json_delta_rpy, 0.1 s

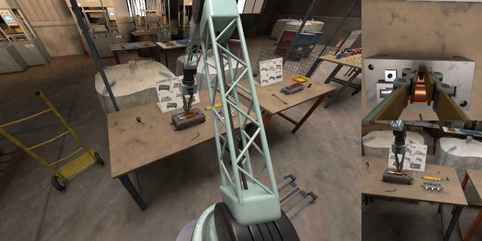R 829 -253 117, 0 0 -100, -11 -99 0, 15. Base. Camera 56 174 775, 67 -32 -67, -43 -90 0

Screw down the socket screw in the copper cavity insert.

{"arm": {"position": {"x": 0.1, "y": 1.1, "z": -0.1}, "rotation": {"roll": -0.1, "pitch": 0.0, "yaw": 8.9}}}
